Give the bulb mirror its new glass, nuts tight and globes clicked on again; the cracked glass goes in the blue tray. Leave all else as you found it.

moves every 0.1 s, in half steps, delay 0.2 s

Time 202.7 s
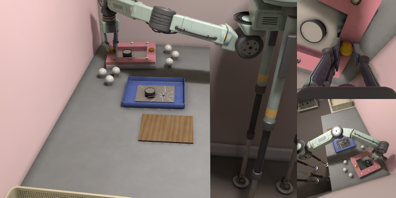C535 R452701649500600500407500464025e514637584

R500502500500612500500e496514496
R498502500500612500500
R498502500500610500500e498510498
R498502500500610500500
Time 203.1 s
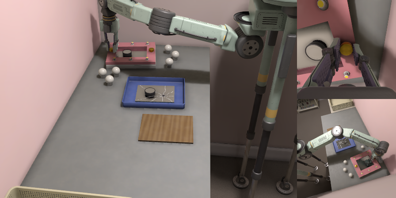C535 R452701650500600500410500543025e513640583

R498502500500612500500e498508500
R498502500500610500500
R498502500500612500500
R498502500500610500500e498508500
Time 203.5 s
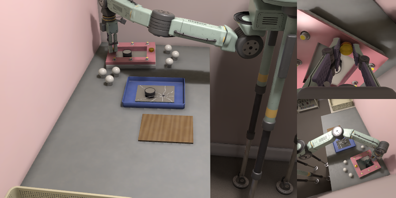C535 R452701650500600500471500596025e513642583

R498502500500610500500
R498502500500610500500e500506498
R498502500500612500500
R498502500500610500500e500506498
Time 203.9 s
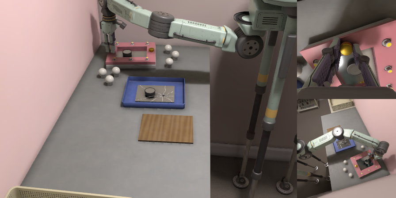C535 R452701649500600500551500586025e512644583

R498502500500610500500
R498502500500610500500e500504498
R498502500500610500500
R498502500500610500500
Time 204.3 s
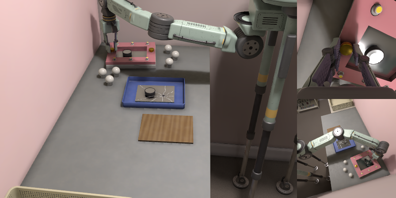C535 R452701649500600500598500520025e512645583

R498502500500612500500e498508500
R498502500500610500500
R498502502500610500500e502504496
R498502502500608500500
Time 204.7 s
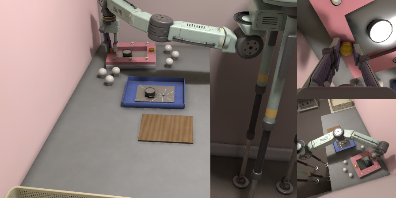C535 R452701649500600500580500441025e512647582

R498502502500610500500e500504500
R498502502500610500500
R498502500500612500500e500504498
R498502500500612500500
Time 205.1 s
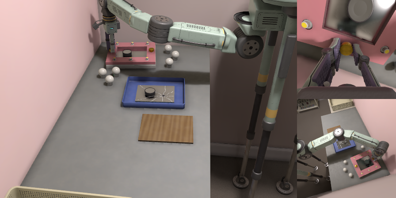C535 R452701649500600500512500401025e512648582

R500502502500602500500
R500502502500566500500e500502500
R500502502500522500500
hold
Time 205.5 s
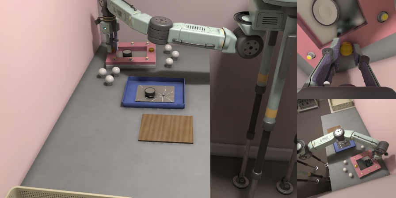C535 R452701649500600500444500417025e511649582

hold
R500504500500500500510
R500504500500500500508
hold
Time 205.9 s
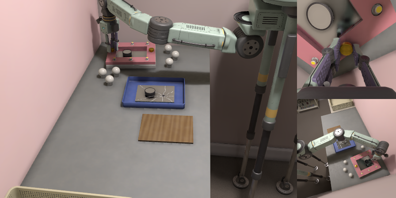C535 R452701649500600500436500423025e511649582

hold
R500498500500492500500
R500498500500454500500
R500500500500412500500e502496498
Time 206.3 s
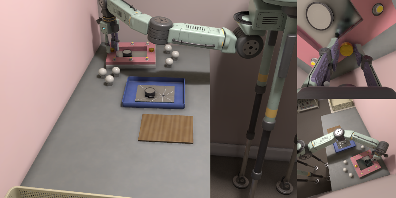C535 R452701649500600500438500422033e511649582

R500500500500394500500
R498498500500390500500e502492502
R500500500500390500500
R500500500500388500500e502492500
